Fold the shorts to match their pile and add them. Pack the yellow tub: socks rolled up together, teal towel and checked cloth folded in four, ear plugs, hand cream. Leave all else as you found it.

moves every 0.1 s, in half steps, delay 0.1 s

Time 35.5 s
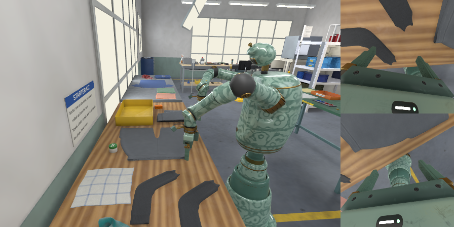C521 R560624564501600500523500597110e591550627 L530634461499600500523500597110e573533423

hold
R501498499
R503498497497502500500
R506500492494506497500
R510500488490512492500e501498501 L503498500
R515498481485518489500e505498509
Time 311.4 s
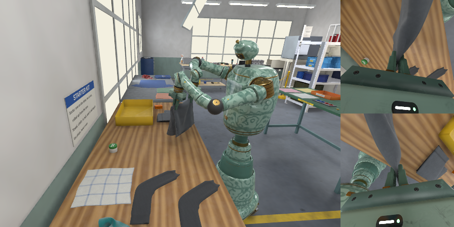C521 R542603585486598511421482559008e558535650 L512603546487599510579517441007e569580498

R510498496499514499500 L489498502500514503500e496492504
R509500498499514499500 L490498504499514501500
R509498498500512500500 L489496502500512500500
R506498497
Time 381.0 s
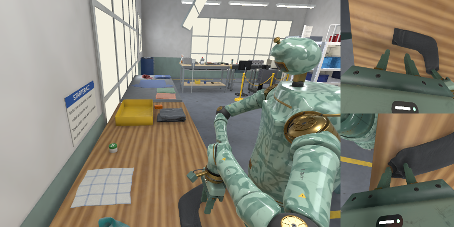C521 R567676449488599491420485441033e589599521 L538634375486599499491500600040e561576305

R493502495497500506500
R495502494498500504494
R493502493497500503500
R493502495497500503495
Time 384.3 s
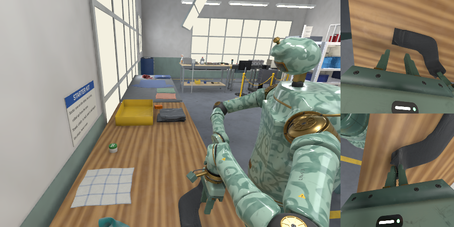C521 R559662444484598486428479434007e583591521 L538634375486599499491500600040e561576305

R481472491501480499500
R479474492501478499500
R479476492501478499500
R478476491501478499500
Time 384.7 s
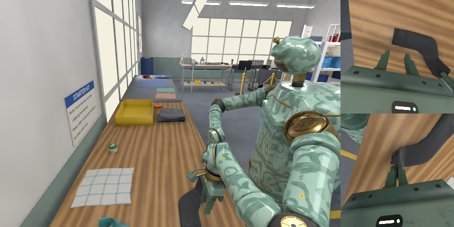C521 R554656442488598485438480424007e579586519 L538634375486599499491500600040e561576305

R478476491501478499500
R478476491501480499500
R479478492503480500500
R478480493503480500500
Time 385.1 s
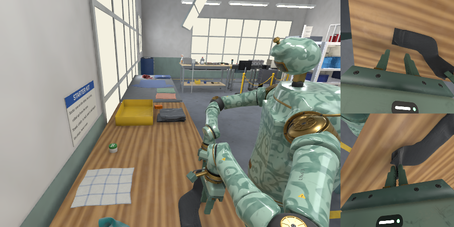C521 R550651440491598484451482414007e576582516 L538634375486599499491500600040e561576305

R478482493500480500500
R478482493500480500500
R478482493503480500500
R478482493503482500500
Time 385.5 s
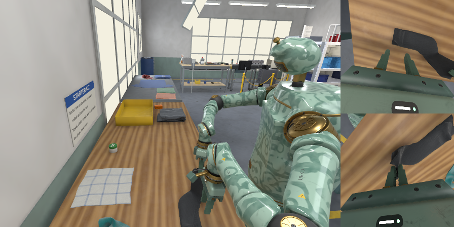C521 R545647438494599484465483408007e574579514 L538634375486599499491500600040e561576305

R480484493501482501500
R479486495501482501500
R479486495501484499500
R480486493501484499500
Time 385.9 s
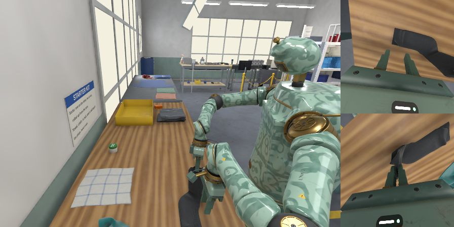C521 R540644437496599485478484404007e572577510 L538634375486599499491500600040e561576305

R479488495501484501500
R482490495501484501500
R490494498
hold
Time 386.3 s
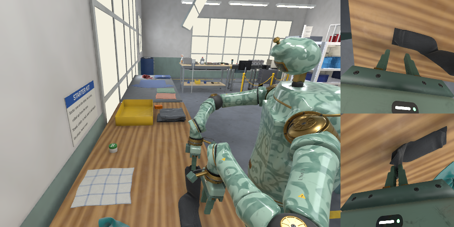C521 R535641436498599486490486402007e570576507 L538634375486599499491500600040e561576305

R500498500500500500500
hold
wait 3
R499500501 B500499501
B499498502
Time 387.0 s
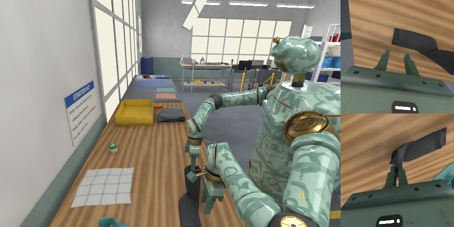C521 R535641436498599486491486401007e570576507 L538634375486599499491500600040e561576305

B499498503
R499498501500502500500 B499497504
B499496506
R496500501500502500500 B498495507
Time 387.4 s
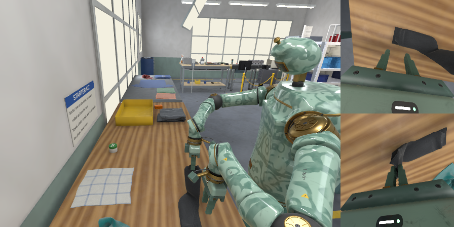C521 R535641436499599486491486401007e570576507 L539634375486599499490500599040e562576305

R494500500500504500500 B498494507
R494498500500504500500 B498494508
R494498503500504500500 B497493509
R493500501500504500500 B497492510
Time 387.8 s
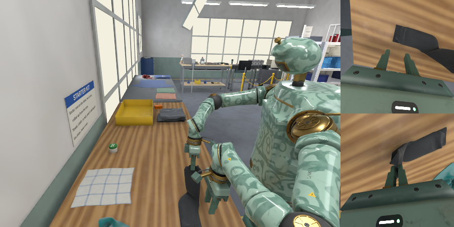C521 R534641436499599486491486401007e569576507 L542634375486599498488500599040e566576306

R493498501500504500500 B497491511
R491498502500504500500 B497491512
R490500504501506501500 B496490513
R490500501501506501500 B496489514
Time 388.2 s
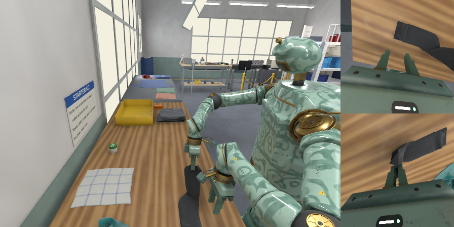C521 R534641436499599486491486401007e569576507 L546634375486599498484500599040e573576307

R491498502499506501500 B496489515
R490498504499506501500 B496489515
R489500502500506500500 B496488516
R487500501500506500500 B496487517
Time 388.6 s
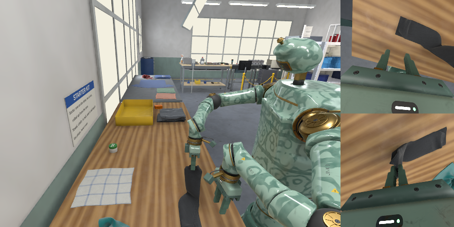C521 R535641436498599486491486401007e568575508 L551634375487599497480500598040e581576308

R487498504500506500500 B495486518
R487498504500508500500 B495486518
R489498502500508500500 B495486518
R486500502500508500500 B495485519
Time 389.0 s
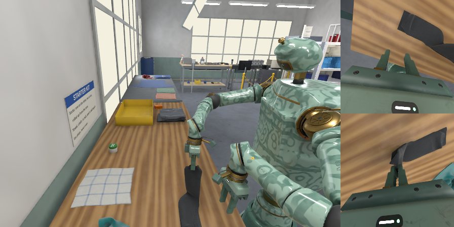C521 R535641436499599486491486401007e567575508 L557634376487599496474500597040e590576311

R486500502500508500500 B495485520
R486500502500508500500 B495485520
R486498502500508500500 B494484520
R486498502500508500500 B494484520
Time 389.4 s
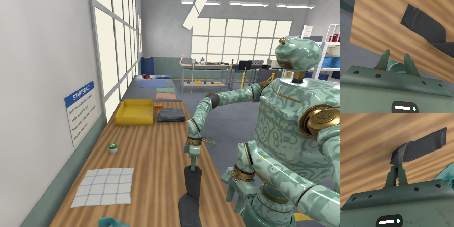C521 R535641436499599486491486401007e565575508 L564634377487599496469500595040e601576314

R484498504500508503500 B495484521
R484500504500508503500 B495484521
R484500504500508500500 B494484521
R484498504500508500500 B494484521
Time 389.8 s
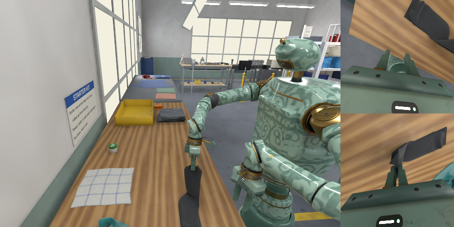C521 R534641436498599486491486401007e564575509 L571634379487599495463500593040e612576318

R484498504500508500500 B494483522
R484498504500508500500 B494483522
R484500504500508500500 B494484521
R484498501500508500500 B495484521
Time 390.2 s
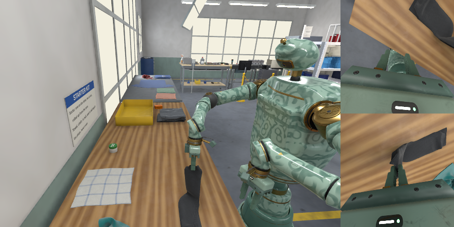C521 R535641436499599486492486401007e563575510 L579634381488599494457500590040e623576323

R486498502500508500500 B495484521
R484500504499508501500 B494484521
R484500504499508501500 B494484520
R487498504500508500500 B495484520
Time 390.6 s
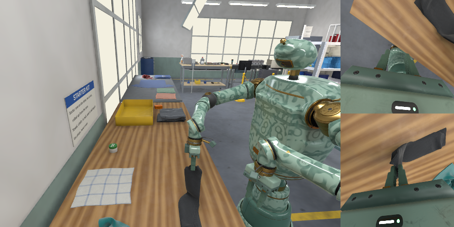C521 R535641436499599486492486401007e562575510 L585634383488599493451500587040e634576328

R486498502500508500500 B495485520
R484500504500508500500 B495486519
R487500504500508500500 B495486519
R487498504501508501500 B495486518
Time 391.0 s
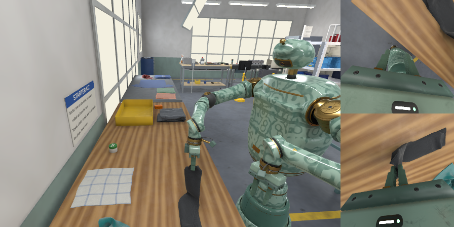C521 R535641436499599486491486401007e561575510 L592634386488599493446500584040e643576334

R487498504501508501500 B495486518
R486500502500506500500 B495486517
R487500501500506500500 B496487516
R489500502500506500500 B496488516
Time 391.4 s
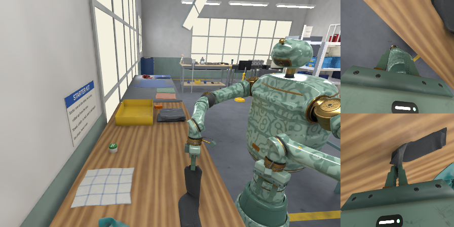C521 R534641436499599486491486401007e560575511 L597634389489599492442500581040e652576340

R490498501500506500500 B496489515
R491498502499506501500 B496489514
R491498502499504501500 B496489514
R491500502500504500500 B496490513
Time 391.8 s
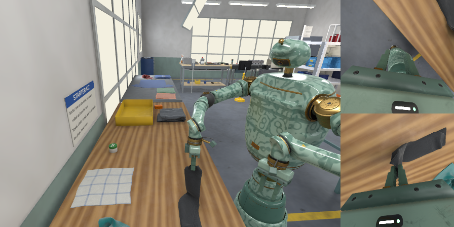C521 R535641436498599486491486401007e559574511 L602634391489599491438500578040e659576345

R493500501500504500500 B497491512
R493500501500504500500 B497492511
R491498502500504500500 B497493510
R494498503500504500500 B498493509
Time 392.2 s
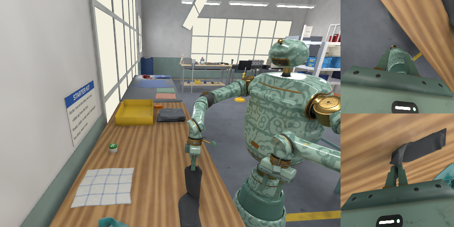C521 R535641436499599486492486401007e558575511 L605634393490599491435500576040e664576349

R496498501500504500500 B498494508
R494500500 B498495507
R494498500500502500500 B498495506
B499496505
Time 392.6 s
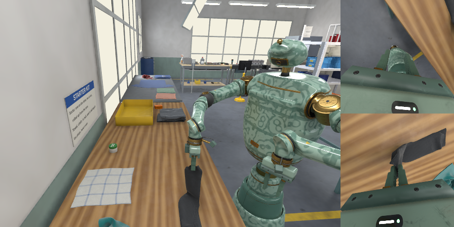C521 R535641435499599486492486401007e558574511 L608634395490599491433500575040e668576352

B499497503
R499500501500502500500 B499498502
R499500501 B500499502
hold
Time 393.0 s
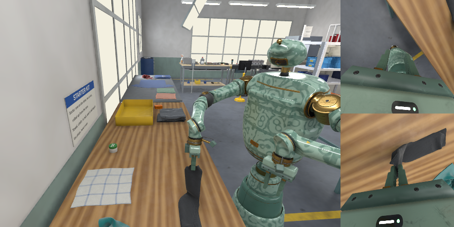C521 R535641436499599486491486401007e558574512 L608634396490599491433500574040e669576354

hold
hold
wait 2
L501502510504498499500
L500508533516492496500
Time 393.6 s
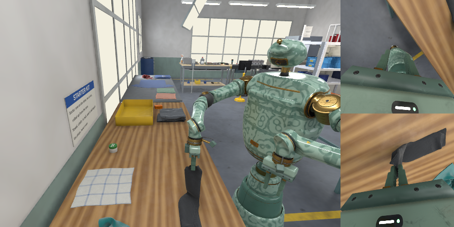C521 R535641436499599486491486401007e558574511 L609634395490599491433500574040e669576354

L498516566531484493500
L498518602547476489500e481538512
L497514633563466483500e479554519
L494498660578456475500e478566526
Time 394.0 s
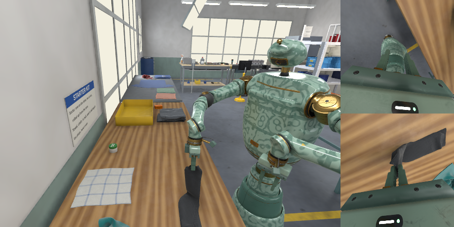C521 R535641436499599486491486401007e558574511 L608637409495599512424488564040e666581355

L486474681591446466500e479576536
L472444686601438454500e485586546
L454412675609430441500e493594561
L430388643615426427500e505598571
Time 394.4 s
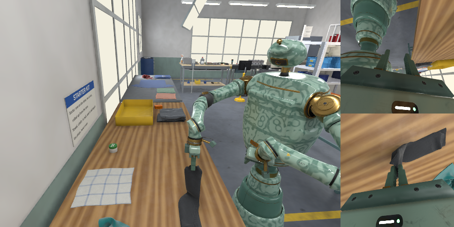C521 R535641436499599486491486401007e558574511 L604633446500572569403483519040e661597363

L402378598620424415500e516596583
L378388541622424405500e528592593
L363418487623428398500e538586601
L363464439623432398500e546576607
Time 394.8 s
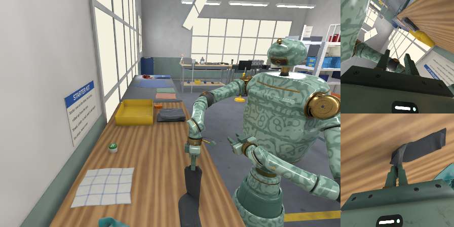C521 R535641436499599486491486401007e558574511 L584609468472500596416549476040e662617380

L374516407619436399500e550564608
L397566393615442403500
L430606396606448411500
L460626412594456422500
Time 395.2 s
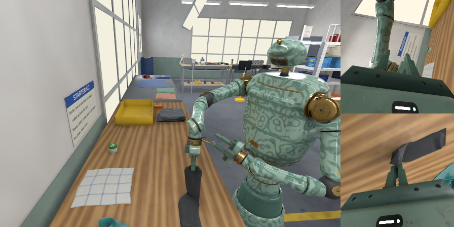C521 R535641436499599486491486401007e558575511 L558610450420470553479595522040e671631401

L485628433581462434500
L502614452563468448500
L510586469546478461500
L508552485527486476500
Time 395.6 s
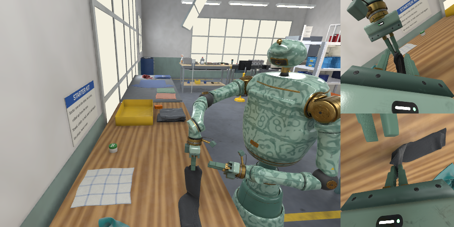C521 R535641436499599486491486401007e558575511 L553636434401494515507568573040e679634417

L505524493
L501506499503498497500
hold
hold
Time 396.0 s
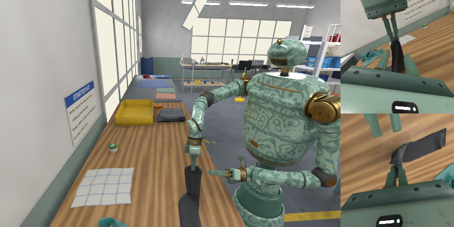C521 R535641436499599486491486401007e558575511 L555644432400503509509558581040e681635421

R500500500493500501500 L497498500499500501505
R501500501487500501500 L492498500
R500500503484500501500 L489498499
R500500503483500502500 L487498498
